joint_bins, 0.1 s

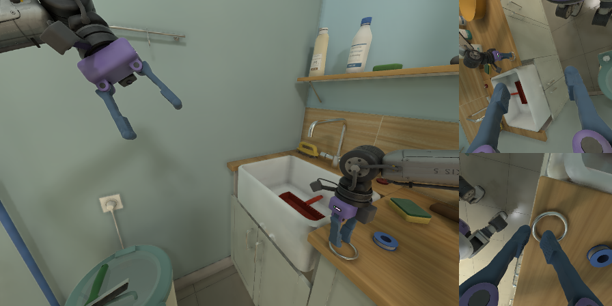R joints 117 29 -119 91 -66 75 -165, 520 -164 54, 0 0 -100, 62 -78 0, 17. L joints -23 126 57 94 -24 90 -109, 387 238 364, 0 -58 -81, -50 70 -51, 84. Torso joints 177. Camera 130 24 407, 90 25 -35, 26 -97 0

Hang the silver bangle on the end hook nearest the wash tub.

126 128 127 128 126 126 129 43 129 124 127 131 130 123 132 214 128
